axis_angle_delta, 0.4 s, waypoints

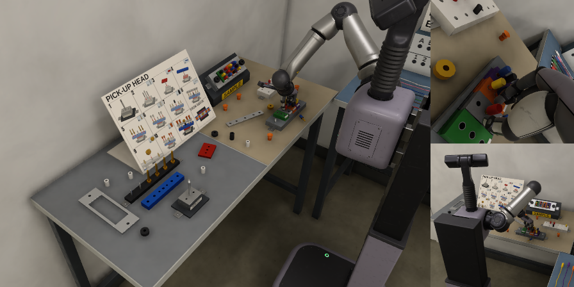R 405 -247 907, 0 0 -100, -9 -100 0, 10, tips 12 23 104, 13 55 105, 6 37 55, -9 35 51. Base. Camera -48 1016 1833, 40 -64 -65, -85 -53 0

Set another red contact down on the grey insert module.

position: 1.2 -1.0 2.1; gripper: 1.0; thumb: 0.0 0.0 0.0; index: 0.0 0.1 0.0; middle: 0.0 -0.1 0.5; ring: 0.0 -0.1 0.4
base: 0.0 0.0 0.0
